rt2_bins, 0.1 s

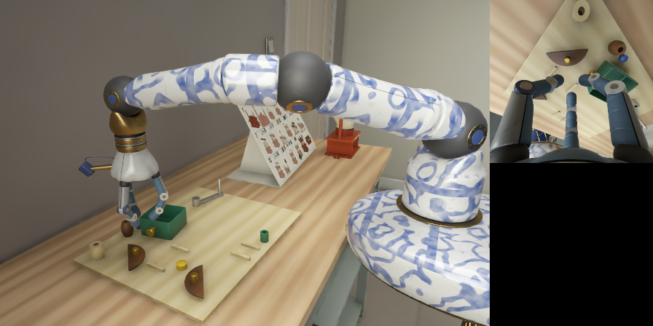R 601 304 108, 0 0 -100, 21 -98 0, 28, tips 0 -22 146, 19 11 146, -19 11 147. Base. Camera 77 779 475, 46 -81 -35, -87 -49 -2

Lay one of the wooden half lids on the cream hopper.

0 130 132 121 128 128 133 204 128 128 128 128 128 128 128 128 128 128 128 128
